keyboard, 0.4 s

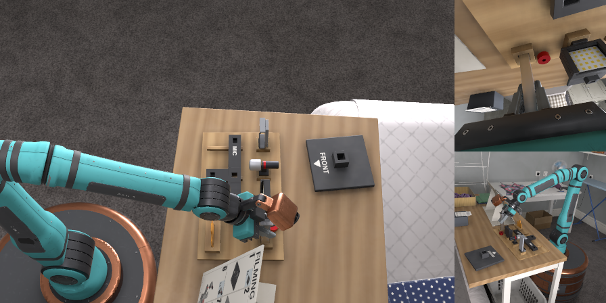R 79 1388 594, 64 77 -1, 2 0 100, 20. Camera 1482, -2 86 51, 100 2 0

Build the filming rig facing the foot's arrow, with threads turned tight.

> r23 x19
